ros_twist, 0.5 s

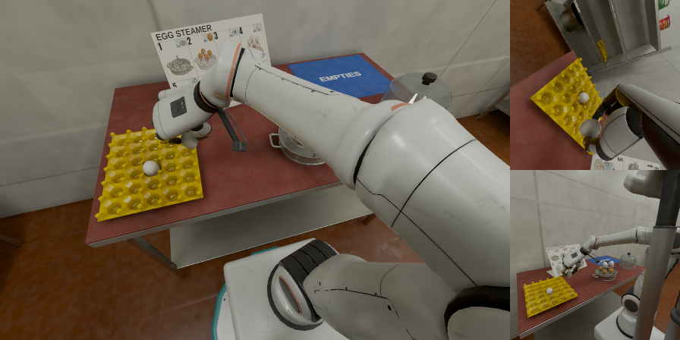R 471 199 143, 51 -3 -86, 5 100 0, 23, tips 22 37 176, 22 97 178, 9 64 89, -14 61 80, -31 60 73. Base. Camera 11 137 566, 58 -16 -80, -27 -96 0

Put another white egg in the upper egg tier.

twist: {linear: {x: 0.083, y: -0.213, z: 0.046}, angular: {x: 0.02, y: 0.08, z: -0.06}}
gripper: {position: 0.007}
thumb: {thumb_x: 0.000, thumb_y: 0.000, thumb_z: 0.000}
index: {index_x: 0.000, index_y: 0.000, index_z: 0.000}
middle: {middle_x: 0.000, middle_y: 0.000, middle_z: 0.000}
ring: {ring_x: 0.000, ring_y: 0.000, ring_z: 0.000}
little: {little_x: 0.000, little_y: 0.000, little_z: 0.000}
cmd_vel: {linear: {x: 0.000, y: 0.000}, angular: {z: 0.000}}
